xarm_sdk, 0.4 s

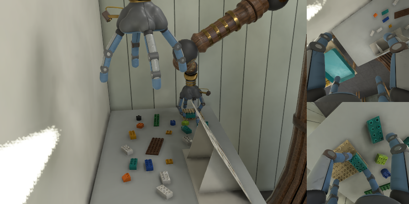R 312 -608 40, 0 0 -100, 100 -7 0, 58, tips 0 -38 178, 116 0 177, -1 40 178, -116 0 177. L 773 152 551, 0 0 -100, 0 -100 0, 195, tips 0 110 179, 110 0 179, 0 -110 179, -110 0 179. Camera 964 912 769, -25 -90 -37, -96 28 -5
right.set_servo_cartesian([311.6, -607.9, 39.5, -179.8, -0.1, 86.1])
right.set_gripper_position(252)
right.move_thumb(0.0, -37.6, 178.2)
right.move_index(115.9, 0.0, 176.9)
right.move_middle(-1.0, 39.9, 178.1)
right.move_ring(-115.7, 0.0, 177.4)
left.set_servo_cartesian([773.1, 151.8, 550.9, -180.0, 0.1, 0.0])
left.set_gripper_position(850)
left.move_thumb(0.0, 109.7, 178.8)
left.move_index(109.8, 0.0, 178.8)
left.move_middle(0.0, -109.7, 178.9)
left.move_ring(-109.8, 0.0, 178.8)

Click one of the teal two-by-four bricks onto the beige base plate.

right.set_servo_cartesian([312.0, -607.7, 33.9, -179.9, 0.1, 86.3])
right.set_gripper_position(187)
right.move_thumb(0.0, -17.1, 169.2)
right.move_index(116.6, 0.0, 176.5)
right.move_middle(-0.1, 9.9, 164.1)
right.move_ring(-116.2, 0.0, 176.6)
